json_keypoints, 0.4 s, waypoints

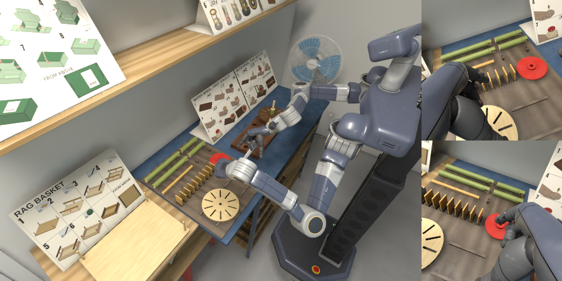R 415 272 211, 0 42 -91, 100 1 0, 72, tips 15 -12 123, 15 106 124, 6 44 74, -10 40 66, -22 39 60. L 414 431 213, 0 -42 -91, -100 -1 0, 71, tips 15 12 123, 15 -105 124, 7 -44 74, -10 -40 66, -21 -39 60. Base. Camera 67 989 990, 46 -58 -67, -79 -61 -2
{"right": {"points": [415.5, 221.2, 320.2, 369.7, 271.2, 211.2, 461.2, 271.9, 211.4], "thumb": [15.1, -11.8, 123.0], "index": [14.9, 105.7, 123.6], "middle": [6.2, 43.8, 74.3], "ring": [-9.8, 40.2, 66.0], "little": [-21.6, 38.9, 59.6]}, "left": {"points": [414.3, 482.2, 321.4, 368.6, 430.9, 212.9, 460.0, 431.8, 212.5], "thumb": [14.8, 12.0, 123.1], "index": [15.4, -105.1, 123.9], "middle": [6.5, -43.6, 74.5], "ring": [-9.6, -40.0, 66.1], "little": [-20.9, -39.4, 60.1]}, "base": [0.0, 0.0, 0.000]}

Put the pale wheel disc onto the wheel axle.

{"right": {"points": [415.5, 220.8, 320.3, 369.8, 271.0, 211.3, 461.1, 271.6, 211.5], "thumb": [15.1, -12.0, 123.0], "index": [14.9, 105.9, 123.6], "middle": [6.1, 43.8, 74.6], "ring": [-9.9, 40.6, 65.9], "little": [-21.4, 38.9, 59.6]}, "left": {"points": [414.2, 481.8, 321.5, 368.5, 430.6, 213.0, 459.9, 431.5, 212.6], "thumb": [14.9, 11.9, 123.5], "index": [15.3, -105.2, 123.9], "middle": [6.5, -43.6, 74.4], "ring": [-9.7, -39.9, 66.0], "little": [-20.7, -39.5, 60.0]}, "base": [8.8, 88.8, 0.000]}
